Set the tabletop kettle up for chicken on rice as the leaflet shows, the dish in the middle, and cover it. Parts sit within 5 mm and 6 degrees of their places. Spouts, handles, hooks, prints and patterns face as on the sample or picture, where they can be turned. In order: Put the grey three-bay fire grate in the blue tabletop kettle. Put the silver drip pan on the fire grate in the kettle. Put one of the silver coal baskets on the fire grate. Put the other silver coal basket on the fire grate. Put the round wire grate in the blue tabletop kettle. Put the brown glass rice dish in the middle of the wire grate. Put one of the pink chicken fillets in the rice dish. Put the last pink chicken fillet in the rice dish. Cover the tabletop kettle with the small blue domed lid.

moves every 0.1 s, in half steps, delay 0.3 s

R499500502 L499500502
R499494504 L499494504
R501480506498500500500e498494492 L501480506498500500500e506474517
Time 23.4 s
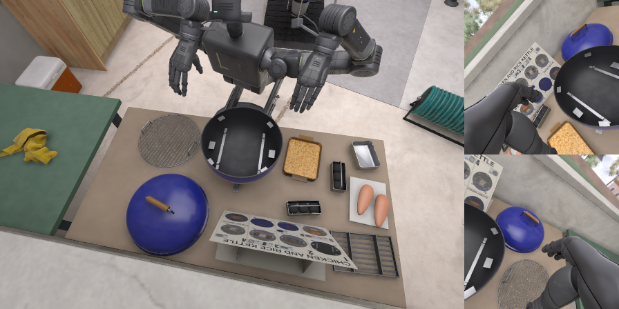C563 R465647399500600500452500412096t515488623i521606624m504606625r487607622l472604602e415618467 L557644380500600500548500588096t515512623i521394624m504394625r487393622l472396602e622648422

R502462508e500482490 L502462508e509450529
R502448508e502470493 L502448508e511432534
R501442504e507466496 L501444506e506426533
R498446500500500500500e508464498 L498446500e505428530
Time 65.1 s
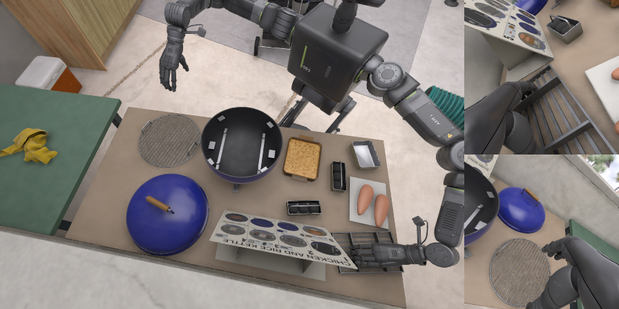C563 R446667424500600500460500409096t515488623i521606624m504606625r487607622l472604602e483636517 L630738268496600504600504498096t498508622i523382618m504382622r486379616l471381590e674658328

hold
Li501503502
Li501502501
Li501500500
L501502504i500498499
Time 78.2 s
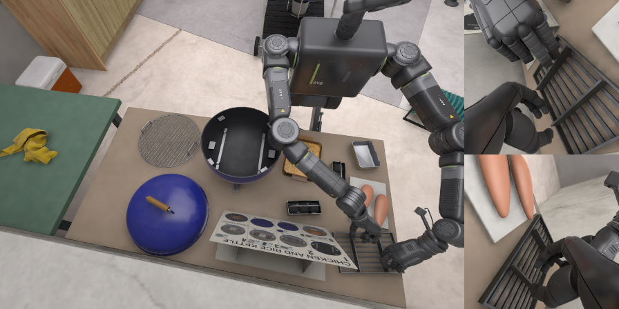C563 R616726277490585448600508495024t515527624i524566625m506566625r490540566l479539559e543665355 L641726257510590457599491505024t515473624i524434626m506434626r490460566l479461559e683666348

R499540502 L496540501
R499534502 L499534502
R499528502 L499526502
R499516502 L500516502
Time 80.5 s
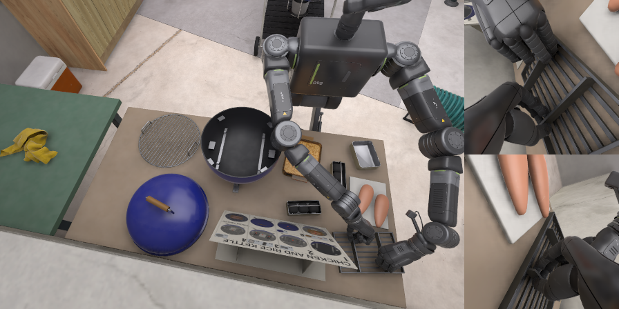C563 R616736278490585448599508494000t515539624i523552625m507552625r490540564l478539558e547672357 L640736256510590457599491504000t516462624i523447626m506447626r490460565l479461559e678671347

Rr500500497l501501498 L498498500498500500500t504471486r500500497
Rt504530485i499487494l500500498 Lr500500497l500500498
Rr500501497l500500498 Li502516493m500516491r500500497l500500498
L500498500500500500500
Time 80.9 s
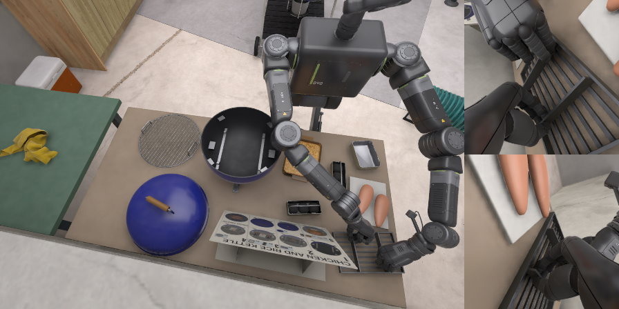C563 R616736278490585448599508495000t515539624i521552625m507552626r490540561l479540555e547672357 L640737257510590457600491504000t515461624i518448625m505448626r490460561l479460555e678672347

Rt503530485r500501498l500501498
Lt503470485r500499498l500499498
hold
Ri499488494r500501499l500501499e503486495
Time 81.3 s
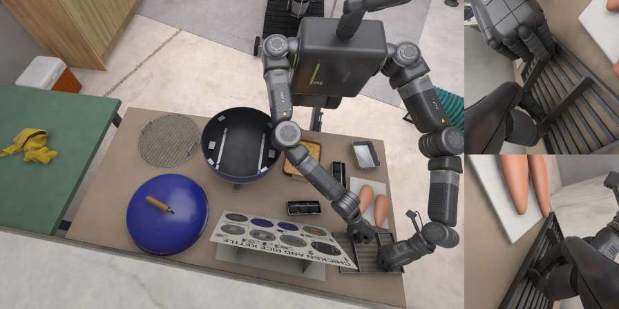C563 R616736278490585448600508495000t515539624i522552625m507552626r490541558l479540553e547672357 L640736256509590457600491504000t515461624i518448625m506448626r490460559l479460553e678672347

Re506472490 Lr499499499l500499499
Re506466490
Ri497489495m498484490r499501499e510468491
Re513468493 Lt502470485r500498499
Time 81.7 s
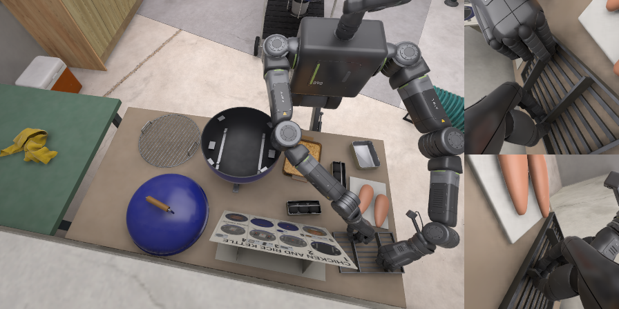C563 R616736278490585448600508495000t515539624i523552624m507552626r490541557l478541552e547669356 L640736256509590457600491504000t515461624i518448625m506448626r490459557l478459551e678672347

Re513470493
Re515472492
Re516474496
hold
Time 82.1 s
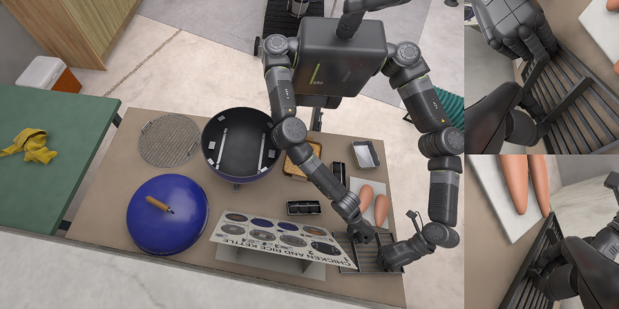C563 R616736278490585448600508494000t515539624i525551624m505552625r490542556l478542551e549663355 L640736256509590457600491504000t515461624i518448625m506448626r490457556l478458551e678672347

Lt501470485i501516492
hold
Li500514493
Li496509496
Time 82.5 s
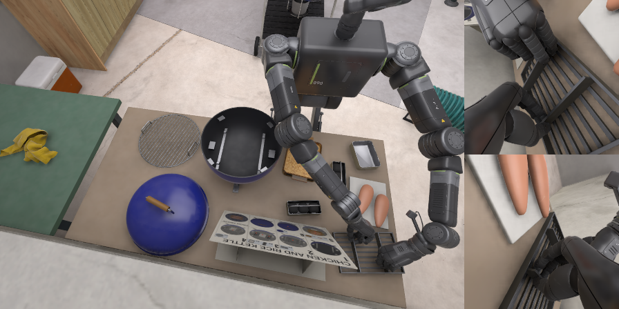C563 R616736278490585448600508494000t515539624i525551624m505552625r489542556l478542551e551659355 L640736256509590457600491504000t515461624i518448625m506448626r490457556l478459551e678672347

hold
L500496502
R499490502 L499490502i496511495
R499484502 L499484502e510486498
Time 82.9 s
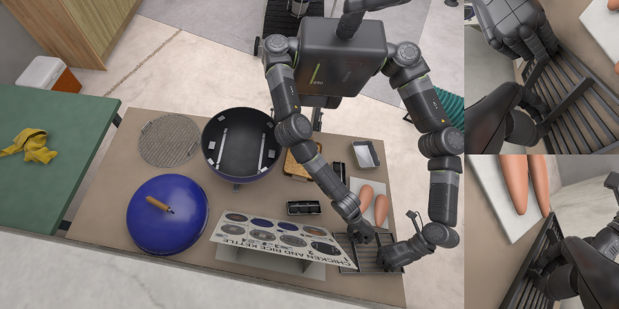C563 R616736278490585448600508494000t515539624i525552624m505552625r489542556l478542551e551659355 L640736256509590457600491504000t514461624i525448625m506448626r490457556l478459551e678672347

R498476500 L499476502
R499476502 L499474502
R499476502 L499478502
R499478502 L499480502
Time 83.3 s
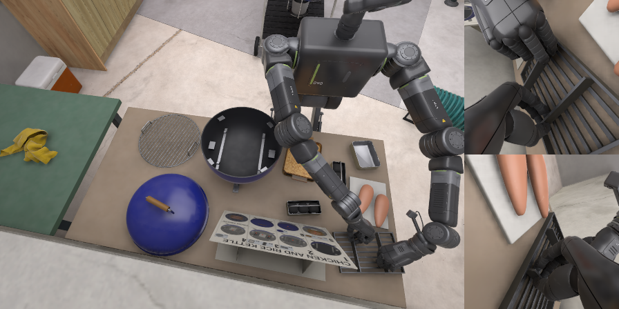C563 R616734278490585448599508495000t515539624i525552624m505552625r489542556l478542551e550658354 L640734256510590457600491504000t514461624i525448625m506448626r490457556l478459551e680670347

R499484502 L499484502
hold
Lt503470486i496512495
hold
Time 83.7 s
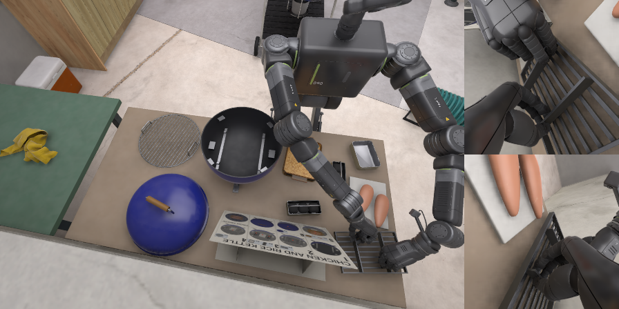C563 R616731278490585448599508495000t515539624i525552624m505552625r489542556l478542551e549655354 L640731256510590457600491504000t514461624i525448625m506448626r490457556l478459551e681668347

hold
R499486502e495504497 L499486502
R499470502e489494497 L499470502
R499444502e481480497 L499442502t503470485i496513494
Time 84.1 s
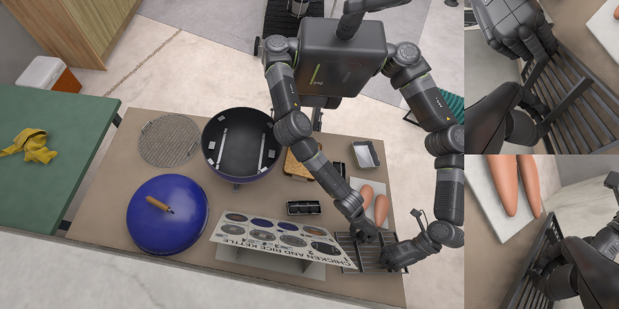C563 R616731278490585448599508495000t515539624i525552624m505552625r489542556l478542551e549655354 L640731256509590457600491504000t515461624i525448625m506448626r490457556l478459551e681668347

R499418504i495488494r500501500e474470494 L499418504
R499398502500498502500e470470497 L499396504
R499388502e473472498 L499388504500498500500
R497382503500498500500e473474500 L497384505500496500500
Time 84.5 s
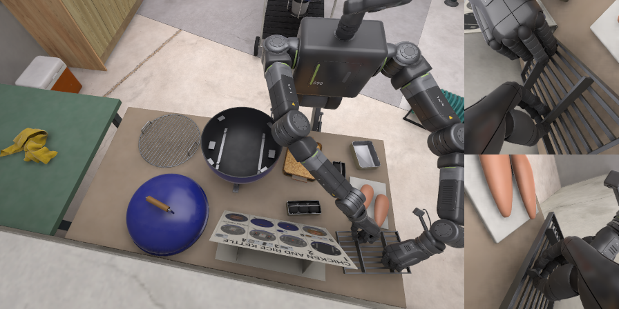C563 R616721277490585448599508495000t515539624i525552624m505552625r490542556l478542551e545651353 L640721256510590457600491504000t515461624i525448625m506448626r490457556l478459551e684663347

R495380505e476478502 L498382507
R488388517500498500500e468472504 L491388521500498498500
R480398538500498500500e452458506 L483398541500498500500
R470420563500496500500e431448511 L471422567500496500500
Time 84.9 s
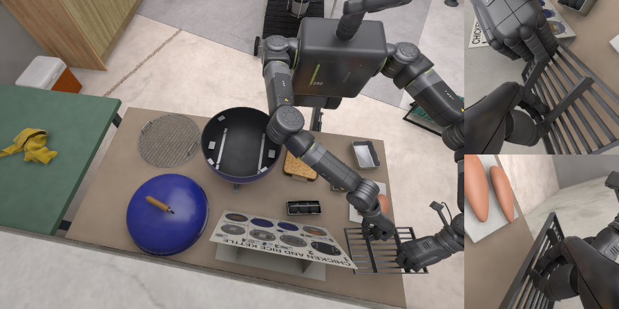C563 R616701278490585448600509496000t515539624i523552624m505552625r490543556l478542551e539646353 L640702257510590457599491506000t515461624i526448625m506448626r490457556l478459551e688652348

R459446586e414452517 L462446588
R448472597500498500500e405464523 L450472599500498500500
R439490597500498500500e400476531 L440488601502498500500
R427498588e402482536 L427496590502496500500t504469485i494514494
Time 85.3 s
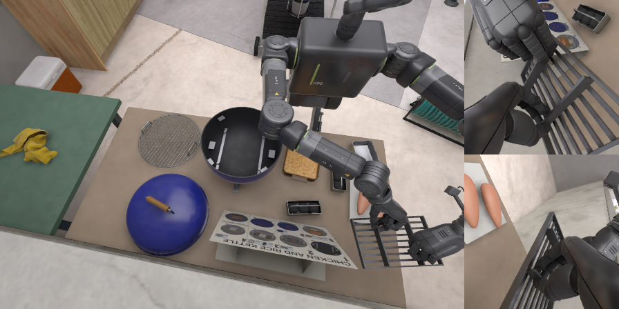C563 R612683286492585448600509498000t514539624i523552624m505552625r490543556l478542551e526637355 L636684266511590457599492508000t515461624i526448625m506448626r490457556l478459551e696644352

R413500575502498500500e401492543 L414498577
R398500556502496500500e403502549 L401498557500498500500
R390500539i498489495m499483490e401508557 L390496539500498500500
R389500525e410514559 L389496527i499515493
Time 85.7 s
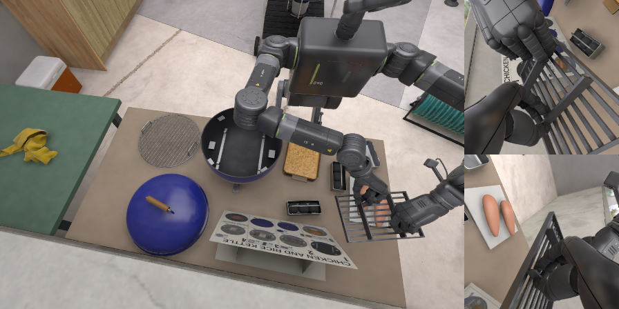C563 R597681305492585447600509500000t514539624i523552624m505552625r490543556l478542551e506634362 L622682286512590458599491510000t515461624i521448625m506448626r490457556l478459551e700641355

R395500517502498501500e422514558 L396496519500498500500
R413502513e440512550 L415496513
R436500509e460508537 L438496509500498500500
R465500507e477504522 L467498506
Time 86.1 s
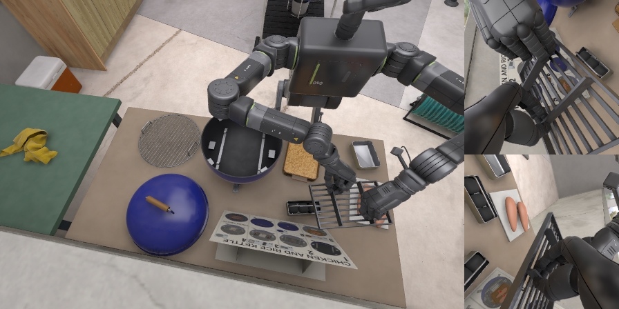C563 R577681310493585447600509501000t515539624i523552624m507552625r490543556l478542551e488636373 L603682292512590458599491510000t515461624i518448625m506448626r490457556l478459551e687638348

R486498503500500500500e488502511 L488496503498498500500t503469484i503516492
Re497500503
hold
L500498502
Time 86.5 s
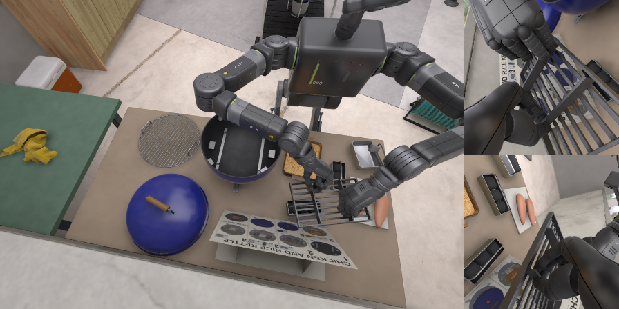C563 R566681312494585448600509503000t515539624i523552624m507552625r490543556l478542551e482637378 L591682293513590459599491511000t515461624i517448625m505448626r490457556l478459551e680637345

Lt502469485
hold
R501498504
L503498503
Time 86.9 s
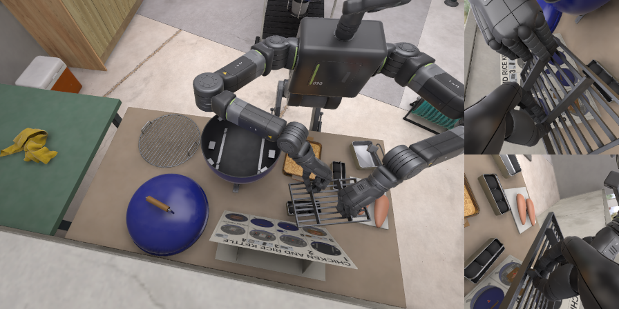C563 R566681312494585448600509503000t515539624i523552624m507552625r490543556l478542551e482637378 L591682293513590458599491512000t515461624i517449624m505448626r490457556l478459551e680637345

Lt501469485
hold
hold
B499499500
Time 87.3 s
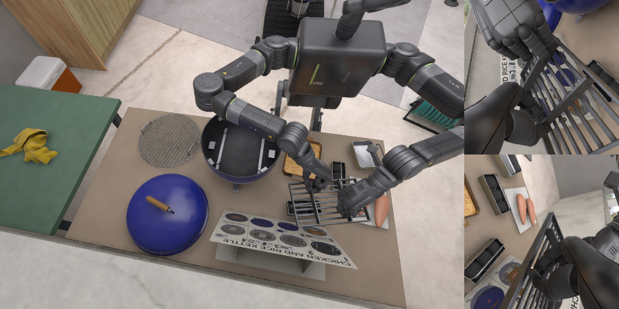C563 R566681312494585448600509503000t515539624i523552624m507552625r490543556l478542551e482637378 L591682293513590458599491512000t515461624i517449624m505448626r490457556l478459551e680638345

B495494496
Ri498490496 L500496502 B488486490
R496496507 Lt500469485 B479477483
B471469477
B465463472
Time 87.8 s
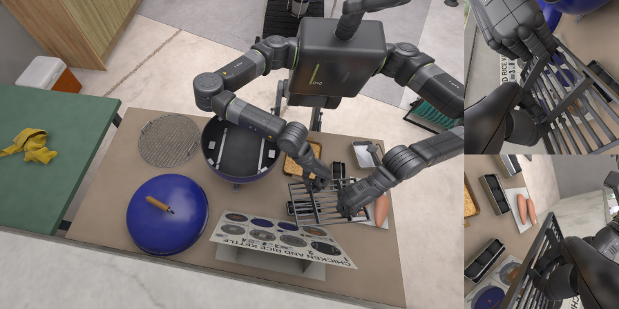C563 R564682313493585448600509502000t515539624i523552624m507552626r490543556l478542551e479637383 L589682294512590458599492511000t514461624i517449624m505448626r490457556l478459551e677638346

B460458469
B457455467
B456453466
B457454466
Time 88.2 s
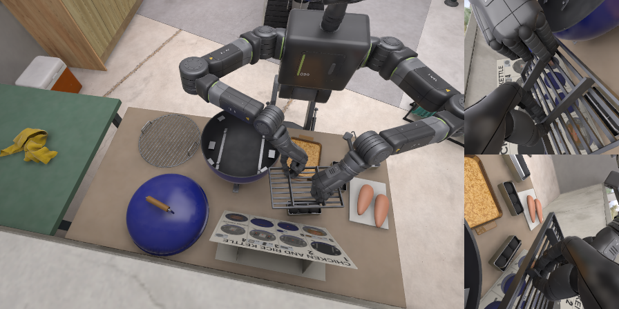C563 R539681335489585449599509493000t516539624i524552625m507552626r490543556l478542551e462637409 L562682314509590457600491502000t514462624i517449624m505448626r490457556l478459551e656637357

Lt499469484i502516492 B461458468
B465463472
Rt504531484m497483489 Li501515493 B470469477
Li499510496 B477476482
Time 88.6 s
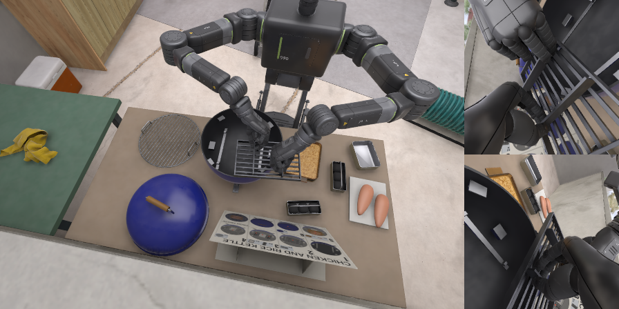C563 R511681363484585450598509483000t516539624i524552625m507552626r490543556l478542551e442638445 L532682340504590456599491492000t514461624i519448625m505448626r490457556l478459551e630638373

Li499508497 B486484488
B494493495
hold
hold
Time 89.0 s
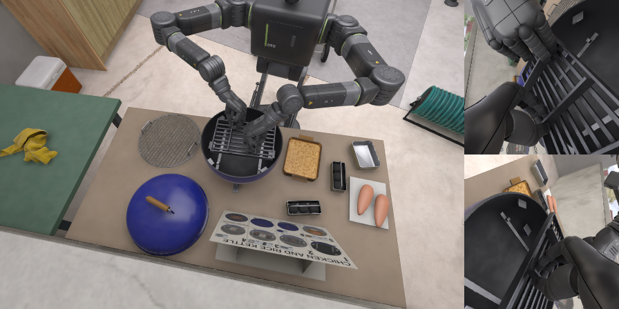C563 R498681380481585451597508478000t516539624i524552625m507552625r490543556l478542551e433638466 L518681355502590456599491487000t514461624i524448625m506448626r490457556l478459551e616638383

hold
hold
R501510506 L501510506
R506528507 L503528505
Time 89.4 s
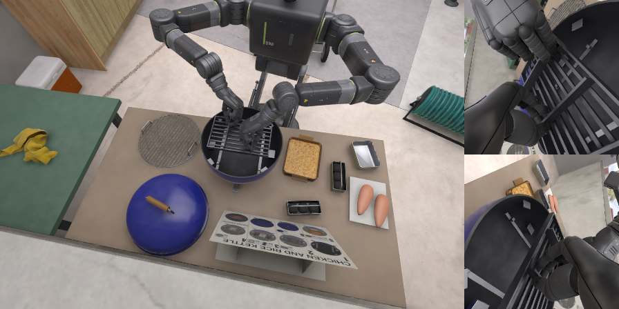C563 R498682380481585451597509477000t516539624i524552625m507552625r490543556l478542551e433638466 L517682355502590456599492486000t514461624i525448625m506448626r490457556l478459551e616638383

R508554508 L506554509500500498500
R507570511500500498500 L507568511
R505584511 L507580511500500498500t500470484
R504584507e498538500 L504580507500500498500e498534499
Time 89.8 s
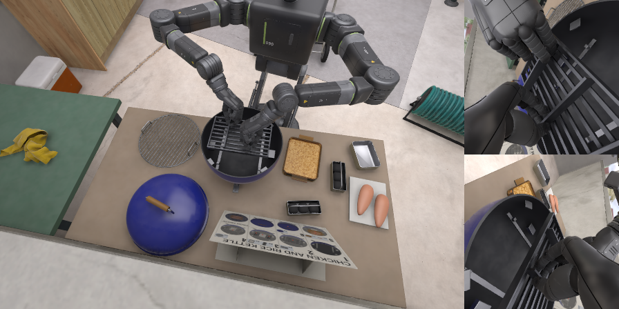C563 R498687381481585451597509477000t516539624i524552625m507552625r490543556l478542551e433640466 L517688356502590456599491486000t514461624i525448625m506448626r490457556l478459551e617640383

R503568503500502498500e500528498 L503568503e496528499
R501544504e500518500 L500546502e496520499
R501522504e500510500 L501522504t501470485m499517490
hold
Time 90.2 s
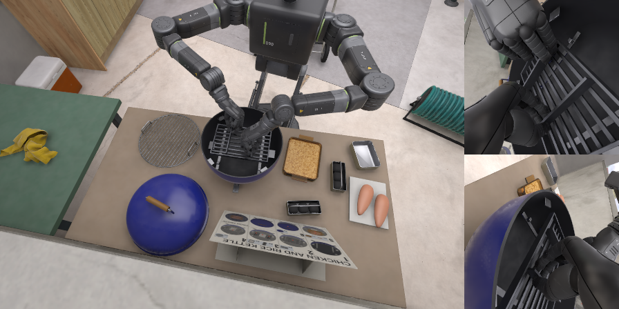C563 R499704382482586451597507477000t516539624i524552625m507552625r490543556l478542551e433648466 L518704357503590456599490486000t514461624i525448625m506448626r490457556l478459551e617648383

hold
hold
hold
hold
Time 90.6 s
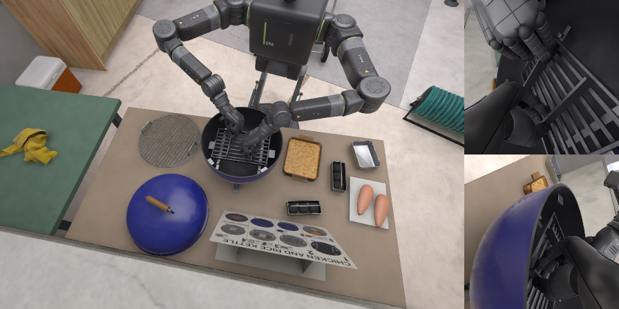C563 R498707382482586451597507477000t516539624i524552625m507552625r490543556l478542551e433649466 L518707357503590456599490486000t514461624i525448625m506448626r490457556l478459551e617649383

R502496501498500500500 L502496501
R502496500
Lt502470485i497510496
hold
